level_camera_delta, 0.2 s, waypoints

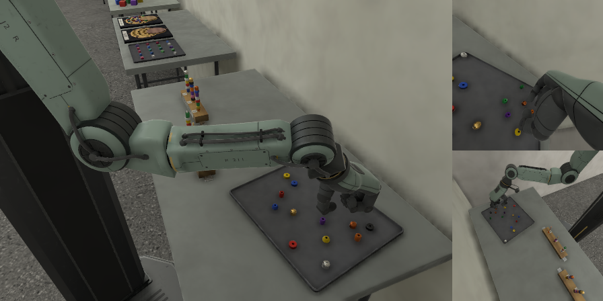R 234 520 455, -1 100 0, 94 1 33, 8, tips 22 37 128, 23 76 130, 8 52 89, -13 48 80. Base. Camera 594, -2 61 79, 100 3 0

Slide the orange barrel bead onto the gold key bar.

R530523474500501499501t500499500i500500500m500500500r500500499 B500500500
